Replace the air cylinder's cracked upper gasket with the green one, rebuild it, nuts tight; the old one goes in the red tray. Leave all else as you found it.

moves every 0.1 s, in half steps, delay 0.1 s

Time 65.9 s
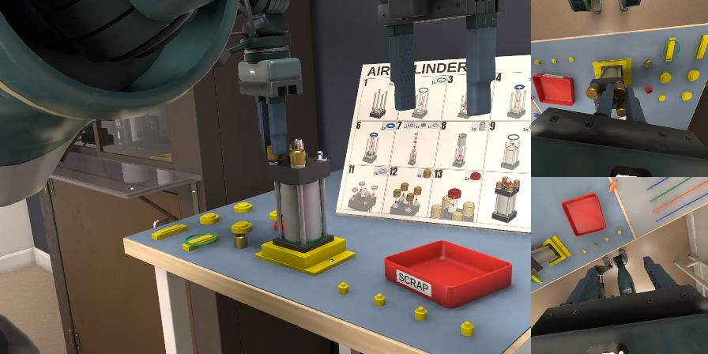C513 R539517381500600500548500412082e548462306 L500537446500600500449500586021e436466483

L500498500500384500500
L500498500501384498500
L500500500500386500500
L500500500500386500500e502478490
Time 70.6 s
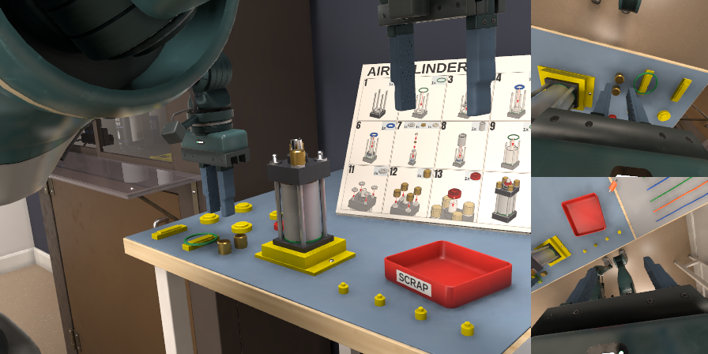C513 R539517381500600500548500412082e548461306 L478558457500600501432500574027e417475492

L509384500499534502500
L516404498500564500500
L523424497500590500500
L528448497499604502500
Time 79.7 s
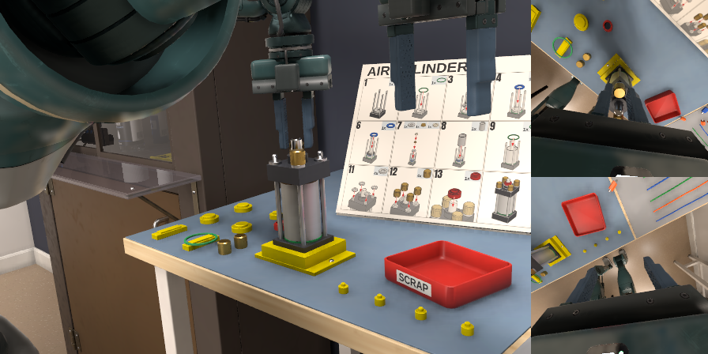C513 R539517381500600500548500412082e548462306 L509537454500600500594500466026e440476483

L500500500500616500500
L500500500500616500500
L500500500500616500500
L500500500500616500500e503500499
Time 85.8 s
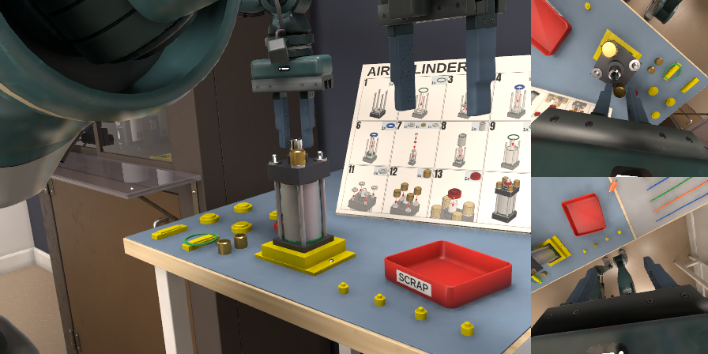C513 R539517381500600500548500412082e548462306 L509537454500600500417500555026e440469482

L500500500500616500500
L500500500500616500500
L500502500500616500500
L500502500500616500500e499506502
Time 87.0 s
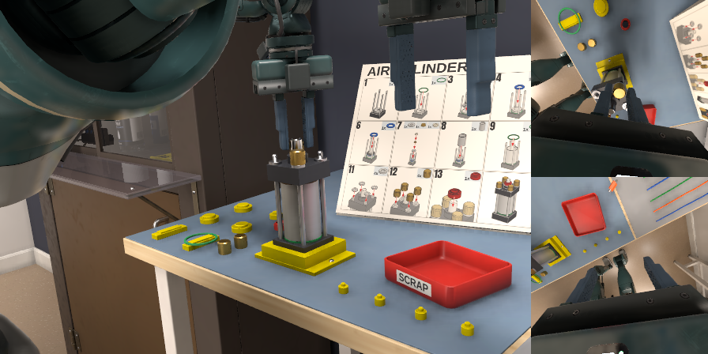C513 R539517381500600500548500412082e548462306 L509537454500600500600500507026e440476483

L500500500500616500500
L501500498500616500500
L500500500500616500500
L500500500500616500500
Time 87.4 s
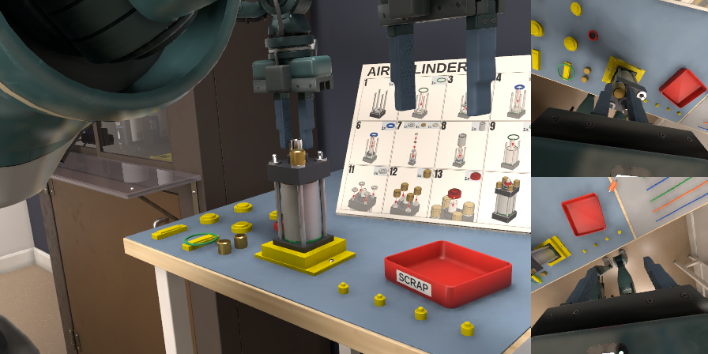C513 R539517381500600500548500412082e548462306 L509537454500600500572500431026e440477484

L500500500500616500500
L500502500499616502500
L500500500500608500500
L500500500500570500500
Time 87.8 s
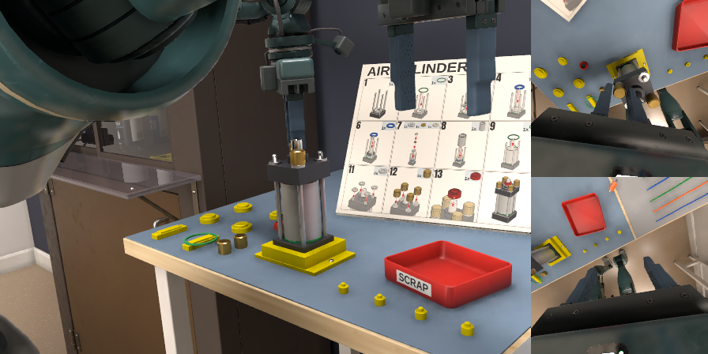C513 R539517381500600500548500412082e548462306 L509537454500600499498499400026e440479484

hold
hold
L500500500502500501494
hold
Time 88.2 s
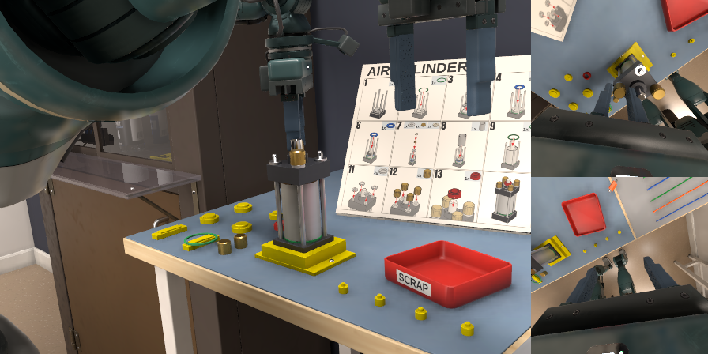C513 R539517381500600500548500412082e548462306 L509537454500600500478500403026e440480484

L500500500500500500494
hold
L500500500500500500494
hold
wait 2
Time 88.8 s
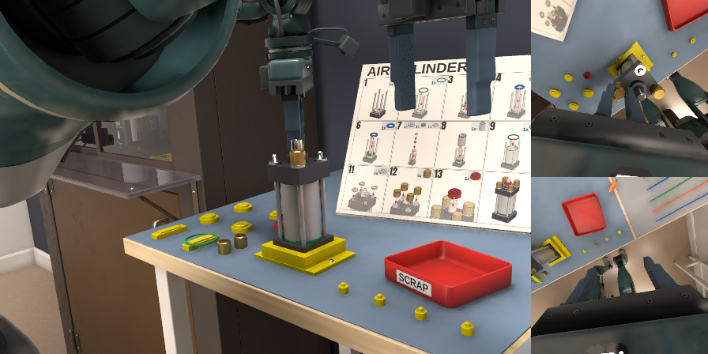C513 R539517381500600500548500412082e548462306 L509537454500600500477500403021e440479484

L500500500500454500500e501490498
L500500500500408500500
L501500498500384500500
L501500498501384498500
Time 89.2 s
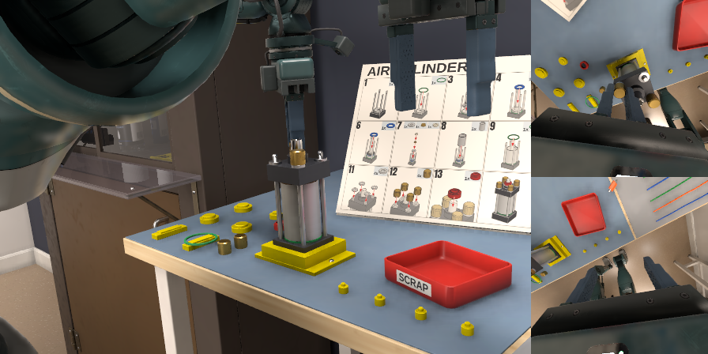C513 R539517381500600500548500412082e548462306 L509537454500600500518500402021e440478484

L501500498501384498500
L500500500500384500500
L500500500500384500500
L500500500500384500500
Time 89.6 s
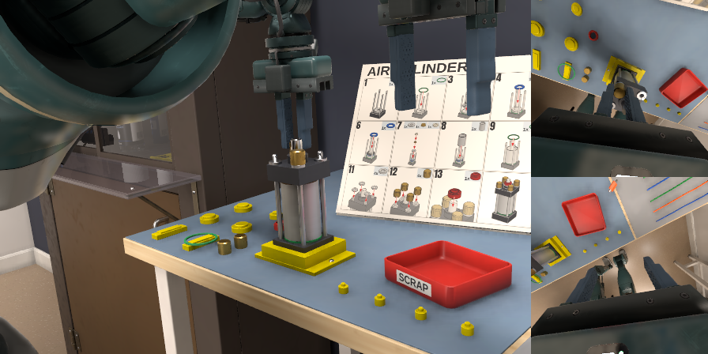C513 R539517381500600500548500412082e548462306 L509537454500600500585500447021e440477484

L500500500501384498500e501486498
L500500500501384498500
L500500500500384500500
L500500500500384500500
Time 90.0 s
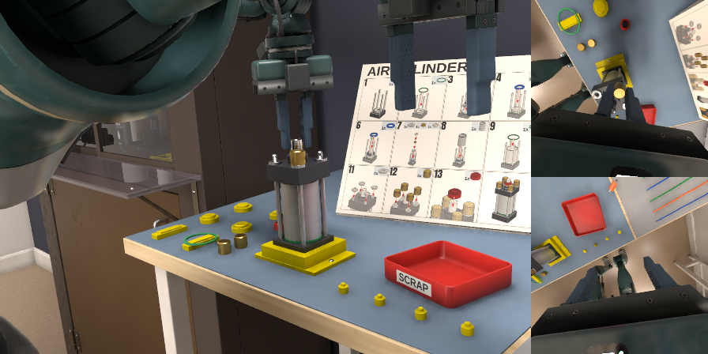C513 R539517381500600500548500412082e548462306 L509537454500600500596500527021e440475483

L500500500500384500500
L500500500501384498500
L500500500501384498500
L500500500500384500500e502482496
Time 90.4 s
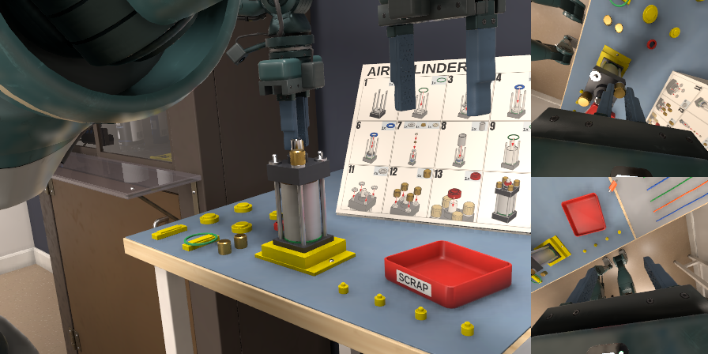C513 R539517381500600500548500412082e548462306 L509537454500600500545500589021e440474483

L500500500500384500500
L500500500500384500500
L500500500500384500500
L500500500500384500500
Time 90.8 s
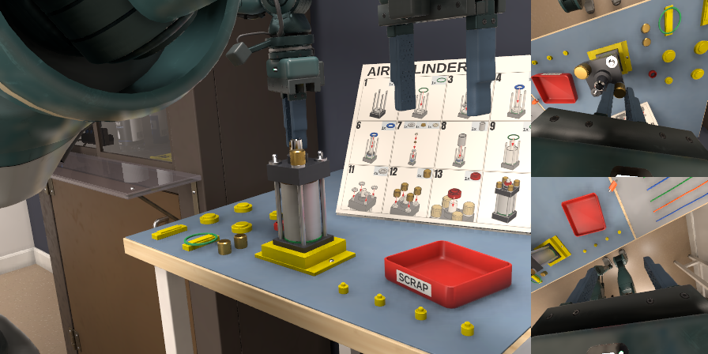C513 R539517381500600500548500412082e548462306 L509537454500600500465500594021e440472483

L500500500500384500500
L500500500500384500500
L500498500500384500500
L501498498500384500500
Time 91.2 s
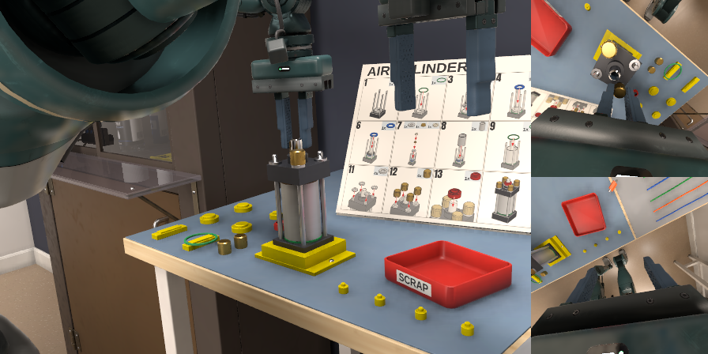C513 R539517381500600500548500412082e548462306 L509537454500600500407500538021e440470482

L501498498500384500500e503478493
L501498498500384500500
L501498498500384500500
L501498498500392500510
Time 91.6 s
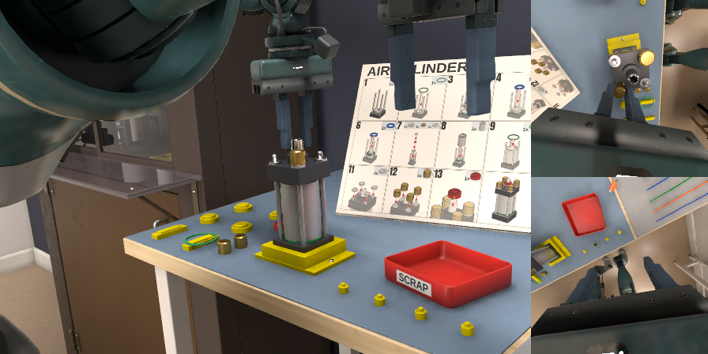C513 R539517381500600500548500412082e548462306 L509537454500600500410500457021e440466481

L501498498500430500506
L500500500500472500500
hold
L499500502500506500500
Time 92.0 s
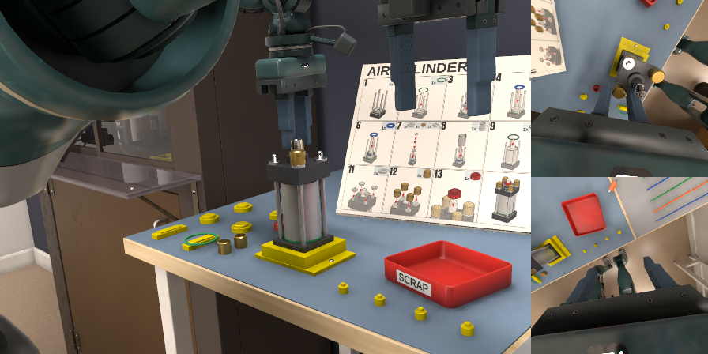C513 R539517381500600500548500412082e548462306 L509536454500600500435500424027e440465480

L500500500500542500500
L500500500500580500500
L499502502500602500500
L499500502500606500500
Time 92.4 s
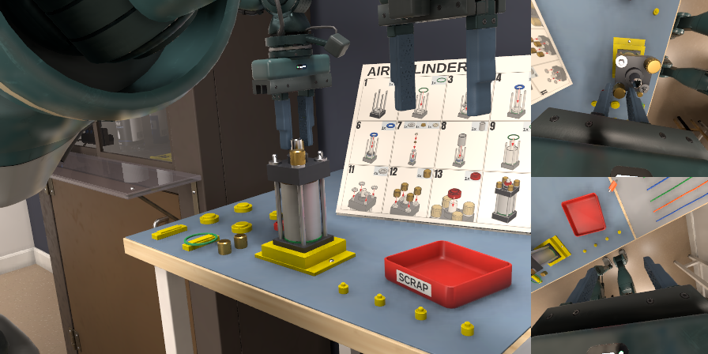C513 R539517381500600500548500412082e548462306 L509536454500600500412500453027e440466481

L500500500500606500500
L501500498500606500500
L500502500500606500500
L500500500500606500500
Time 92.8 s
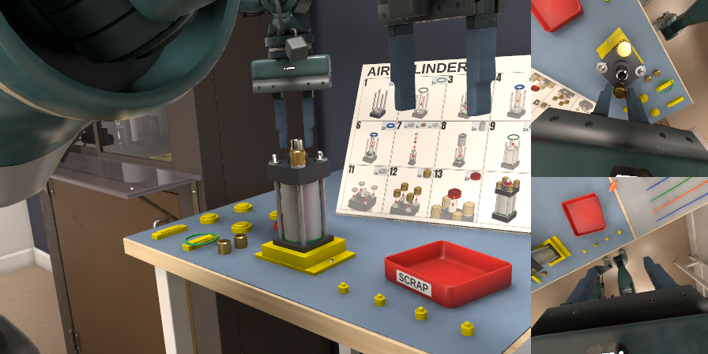C513 R539517381500600500548500412082e548462306 L509536454500600500404500527027e440469482

L500500500500604500500
L500500500500604500500
L500500500500606500500e499506502
L500500500500606500500
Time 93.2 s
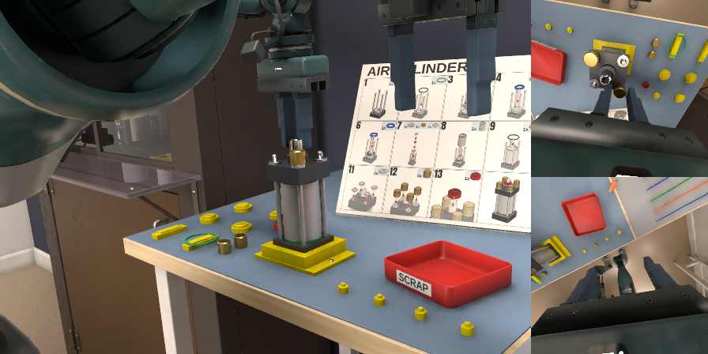C513 R539517381500600500548500412082e548462306 L509537454500600500440500580027e440472483

L500500500500606500500
L500502500500606500500
L500500500500604500500
L500500500500604500500
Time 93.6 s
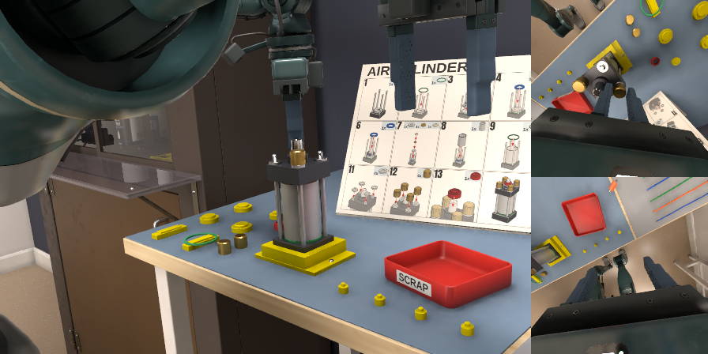C513 R539517381500600500548500412082e548462306 L509537454500600500521500598027e440473483

L500500500500606500500
L500502500500600500500e500502500
L500500500500564500500
hold
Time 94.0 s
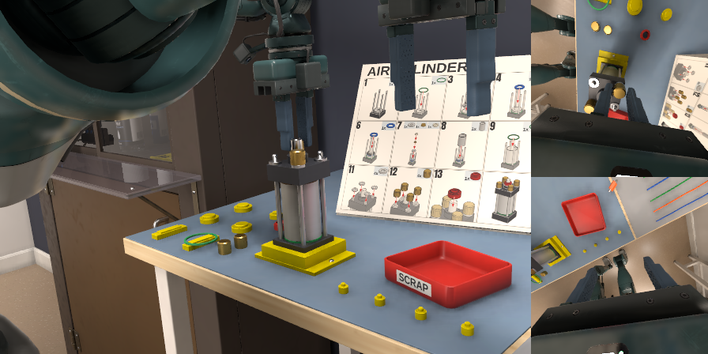C513 R539517381500600500548500412082e548462306 L509537454500600500580500561027e440475483

L500498500500504500500
L500500500500500500494
hold
L500500500500500500494
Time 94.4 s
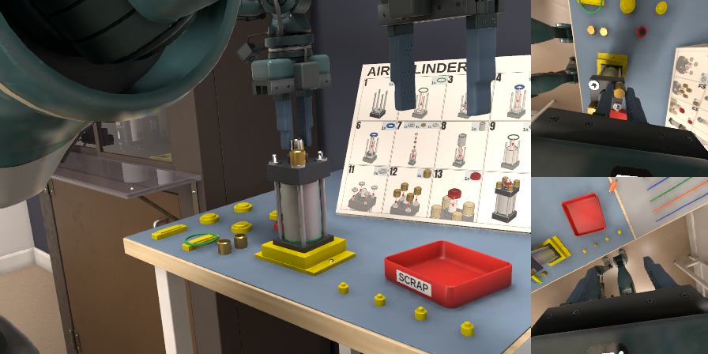C513 R539517381500600500548500412082e548462306 L509537454500600500582500557021e440475483

hold
L500500500500492500500
L500500500500454500494
L500500500500412500500
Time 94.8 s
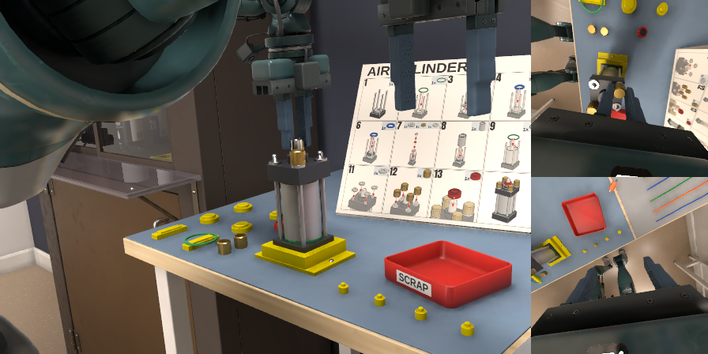C513 R539517381500600500548500412082e548462306 L509537454500600500579500561021e440475483

L500500500500390500500
L500500500500386500500
L500500500500384500500
L500500500500384500500e502484496
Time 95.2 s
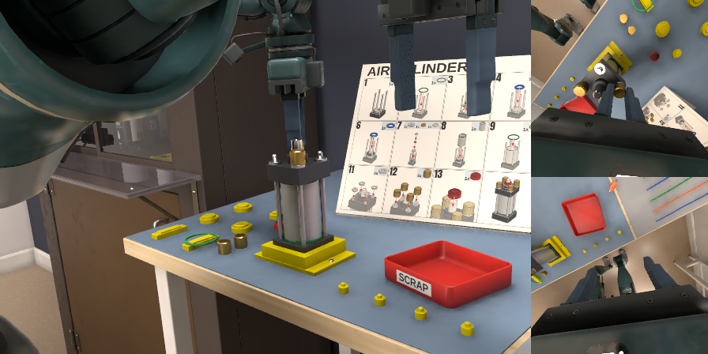C513 R539517381500600500548500412082e548462306 L509537454500600500514500599020e440474483

L500500500500384500500
L500500500500384500500
L500500500500386500500
L500500500500386500500
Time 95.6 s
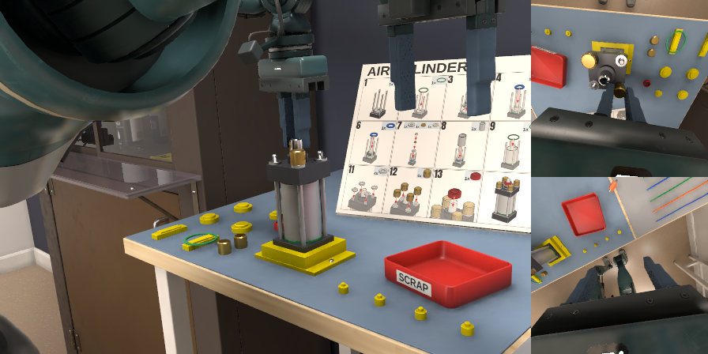C513 R539517381500600500548500412082e548462306 L509537454500600500437500577020e440471483

L500500500500384500500
L500500500500384500500
L500500500500384500500e502482495
L499500497502386501500
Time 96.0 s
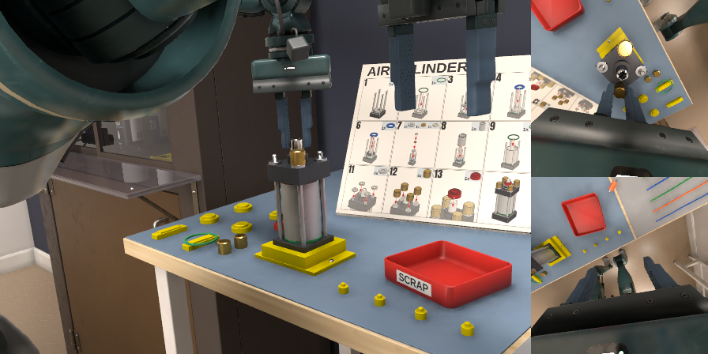C513 R539517381500600500548500412082e548462306 L509537454500600499400500506020e440469482

L501500498502384501500
L500498500500392500500
L500494500498430499500
L500492500
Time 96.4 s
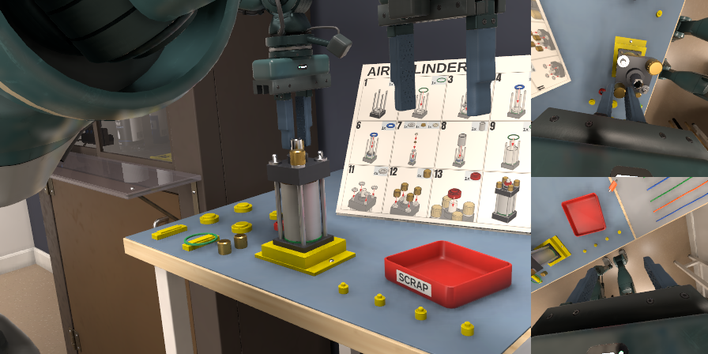C513 R539517381500600500548500412082e548462306 L509536454500600500424500435020e440466481

L500494500500496500500
L500496500
hold
hold
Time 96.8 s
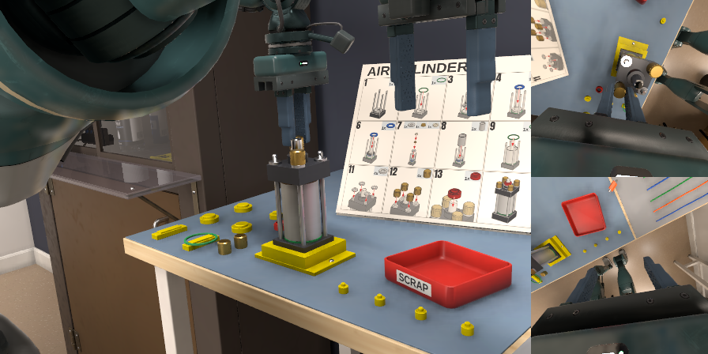C513 R539517381500600500548500412082e548462306 L509535454500600500428500431020e440465481

hold
L500488500
L500472500500502500500
L496454505500512500500
L490446513500530500500
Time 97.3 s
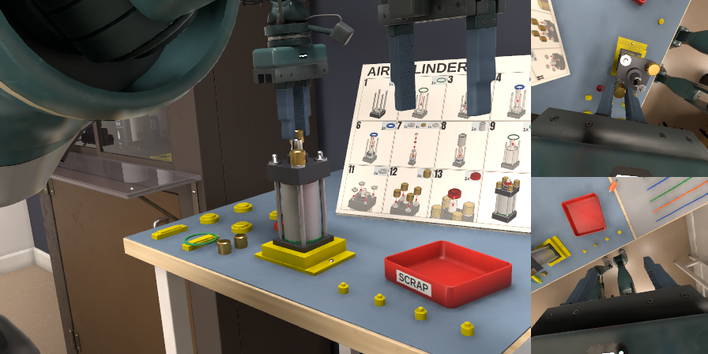C513 R539517381500600500548500412082e548462306 L509532454500600500427500432020e440464481

L484462528500562500500
L475486542500590500500
L470506548500606500500
L468514547500608500500
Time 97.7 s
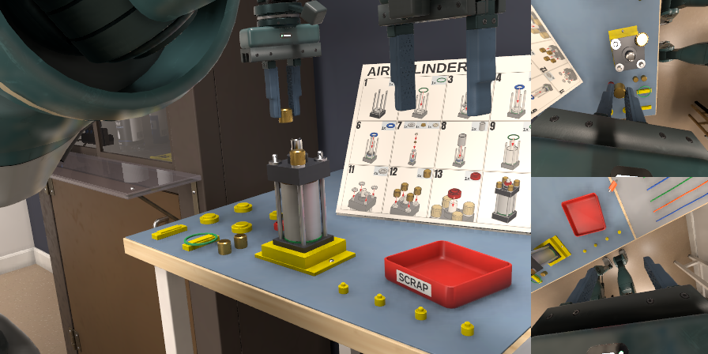C513 R539517381500600500548500412082e548462306 L505525460500600500403500475020e434463483

L468524547502608501500e463520521
L471538546502606501500
L473568543500596500500
L478592536500582500500
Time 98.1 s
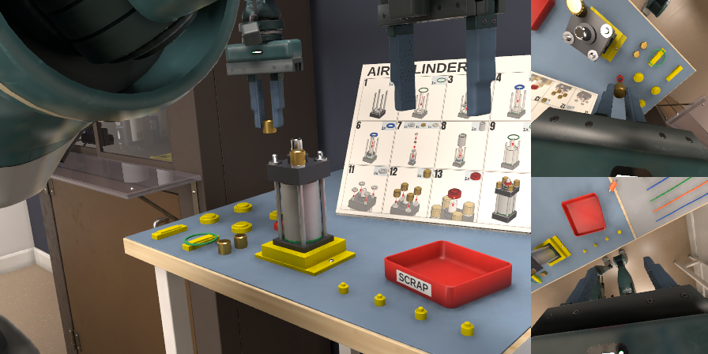C513 R539517381500600500548500412082e548462306 L499532470500600500413500548020e427468488

L486610522500552500500
L496618509500524500500
L499620502
L499614502
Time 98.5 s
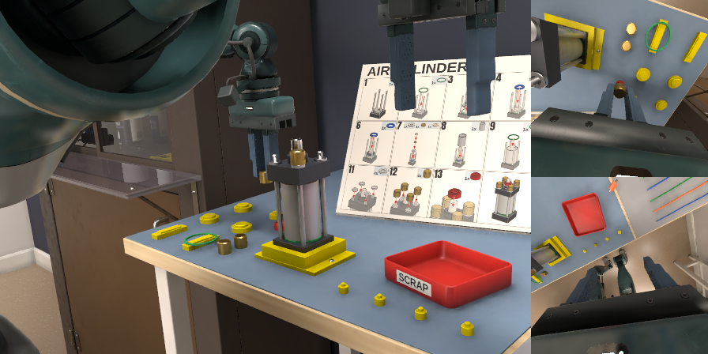C513 R539517381500600500548500412082e548462306 L497555474500600500432500574020e425479490

L500594500e518540495
L500572500
L500546500
L500528500
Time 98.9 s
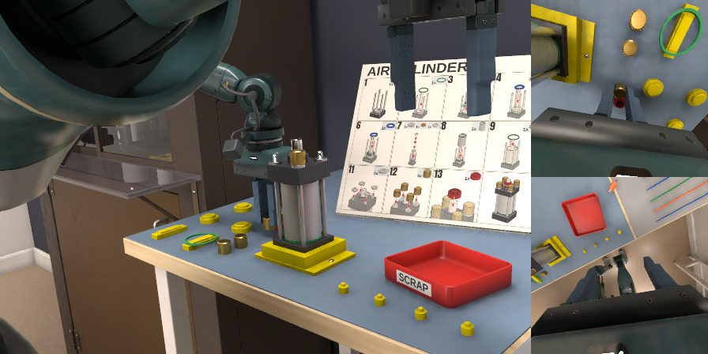C513 R539517381500600500548500412082e548462306 L496573474500600500432500573020e428489489

L500514500
L500504500500502500510
L500504500500502500506
hold
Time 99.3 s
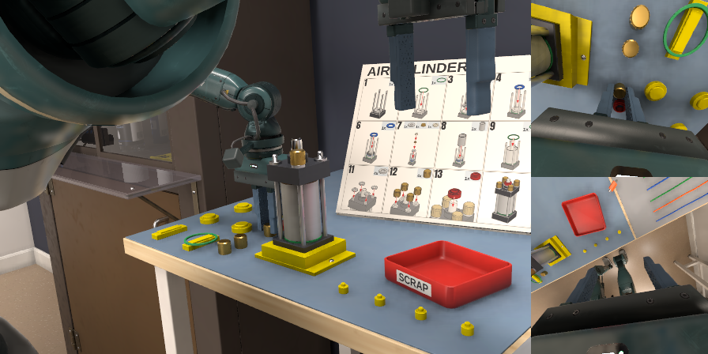C513 R539517381500600500548500412082e548462306 L496575474500600500433500574026e428490489

hold
hold
hold
L500482500
L500462500
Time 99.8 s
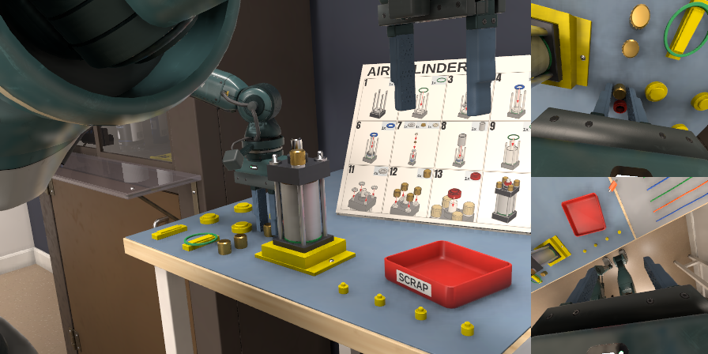C513 R539517381500600500548500412082e548462306 L496575474500600500433500574027e428491489

L500430500
L500408500
L502386501
L501378498499502502500
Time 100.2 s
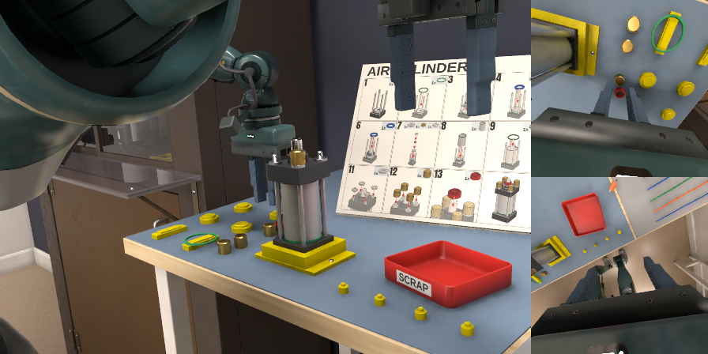C513 R539517381500600500548500412082e548462306 L496560474501600500433500574027e426484490

L501376492499520502500
L505382485500542500500e496444494
L509404475500574500500e506454492
L512428468499598502500
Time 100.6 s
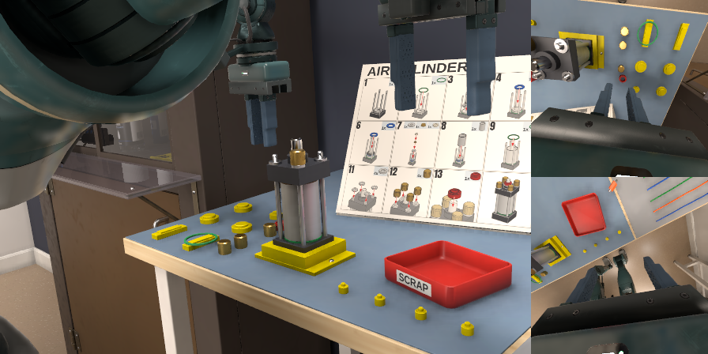C513 R539517381500600500548500412082e548462306 L497535472501600500449500586027e424473490

L511454465499610502500
L513470464500612500500
L512482464500612500500
L512490464499612502500
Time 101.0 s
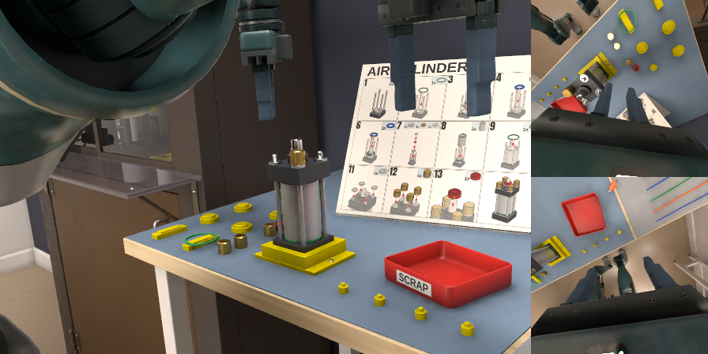C513 R539517381500600500548500412082e548461306 L500526465500600500524500597027e427469488

L513494464499612502500
L513498464500610500500e524504491
L512500464500610500500e522500490
L512500464500612500500
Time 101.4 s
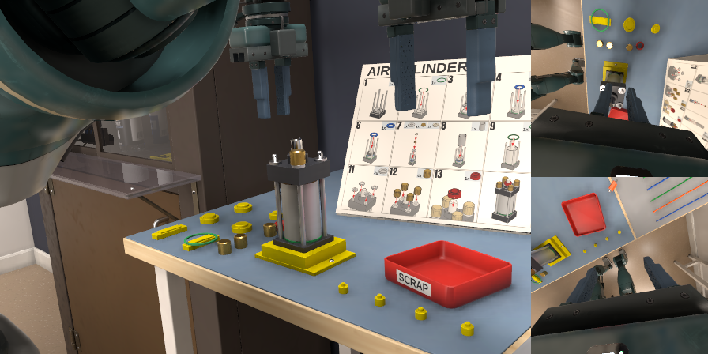C513 R539517381500600500548500412082e548462306 L502525457500600500586500551027e432470486

L513500464500612500500
L513500466499612502500
L511500465499612502500
L511500465499612502500
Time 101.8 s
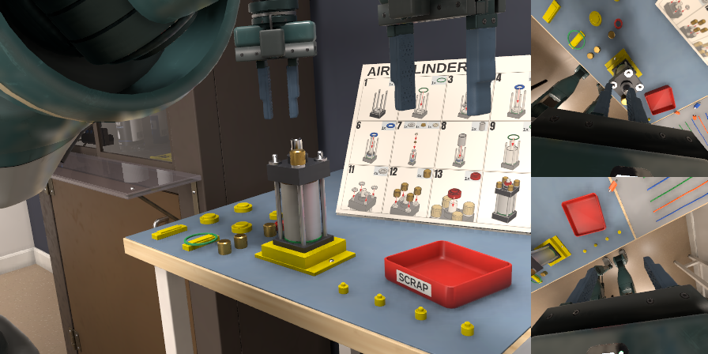C513 R539517381500600500548500412082e548462306 L504524450500600500596500473027e437471484

L512502464500610500500
L513500464498610499500
L513500464500612500500e523502486
L513504466500608500500
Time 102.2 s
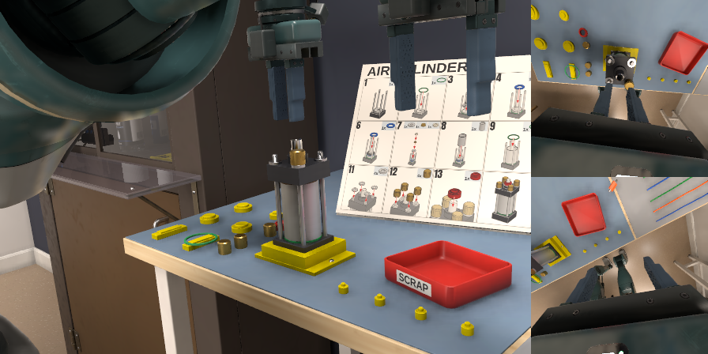C513 R539517381500600500548500412082e548462306 L507525442500600500548500412027e441474482

L509522474500586500500
L506540481499560502500
L502544490499532502500
L502538496
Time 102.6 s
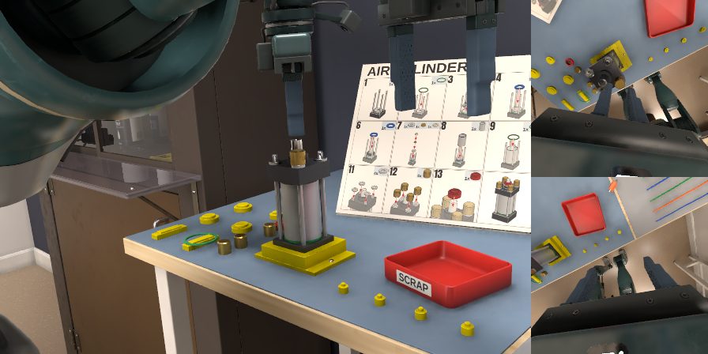C513 R539517381500600500548500412082e548462306 L508530437499600500494500400027e446476480

L500532500
L499528502
L499518502
L500506500500500500474
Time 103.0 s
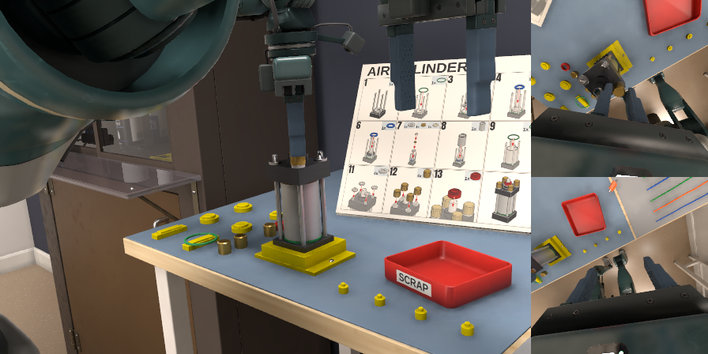C513 R539517381500600500548500412082e548462306 L508536437499600500492500400027e446480480

hold
hold
hold
hold
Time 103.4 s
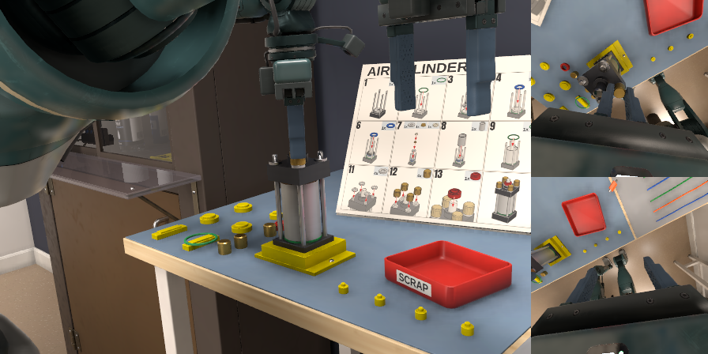C513 R539517381500600500548500412082e548462306 L509537437499600500492500400020e446481480

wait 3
L501500498501456498500
L501498498501414498500
L500498500501392498500
L500498500500390500500
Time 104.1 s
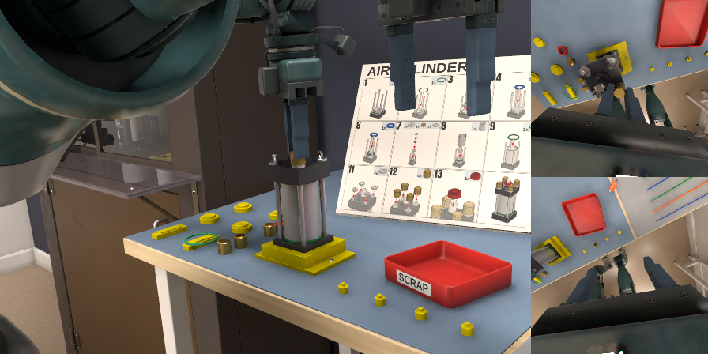C513 R539517381500600500548500412082e548462306 L509537437500600500530500405020e446480480

L498498499500390500500e501488498
L501498498500392500500
L501498498501390498500
L501498498501390498500
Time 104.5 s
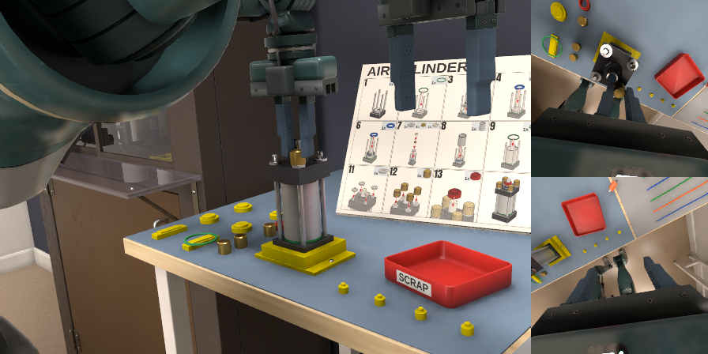C513 R539517381500600500548500412082e548462306 L508537438500600500589500454020e446479480

L501498498501390498500
L501498498498392499500
L501498498499392497500
L501498498501392498500
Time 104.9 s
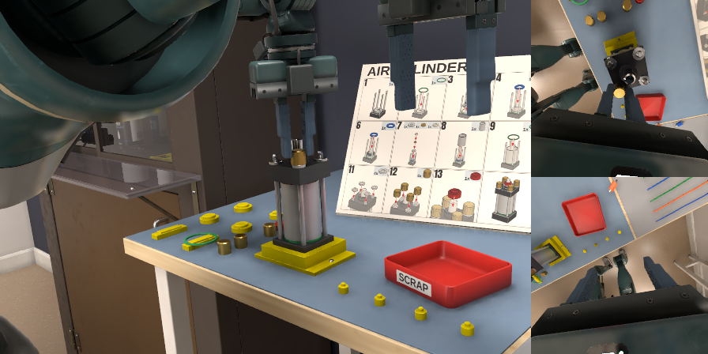C513 R539517381500600500548500412082e548462306 L508537437499600500596501529020e446478480

L501498498501390498500e501488498
L501498498501390498500
L502498501501390498500
L502498501501392498500
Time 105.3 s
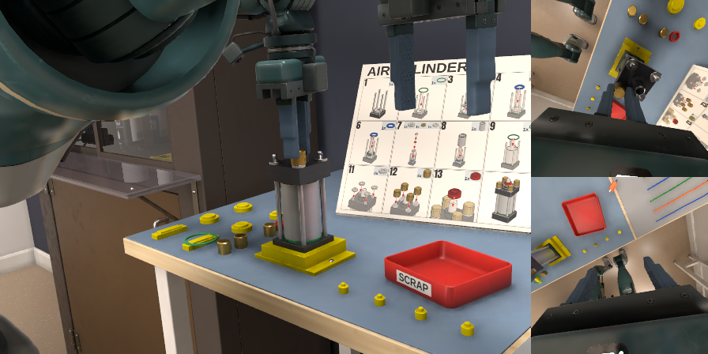C513 R539517381500600500548500412082e548462306 L508537437500600500547500588020e446476480

L502498501501392498500
L502498501501390498500
L502498501501390498500e498488499
L502498501501390498500
